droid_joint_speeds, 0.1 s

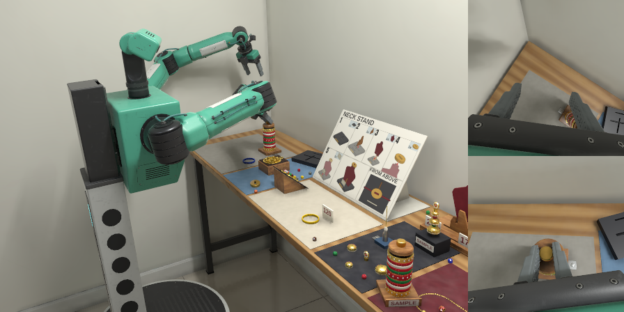R joints 99 -14 -104 66 -118 65 80, 683 251 157, 66 15 -73, 22 -98 0, 20. L joints 117 51 -100 76 -94 88 46, 723 445 352, 39 16 -91, 39 -92 0, 75. Torso joints 563. Base. Camera -236 -1471 732, 36 86 -36, 91 -42 -7

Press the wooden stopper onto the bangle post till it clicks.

[0.05, 0.02, 0.05, 0.04, 0.03, 0.04, -0.02, 0.89, 0.01, 0.01, 0.00, 0.03, 0.00, 0.01, 0.02, 0.31, 0.000, 0.000, 0.000, 0.00]
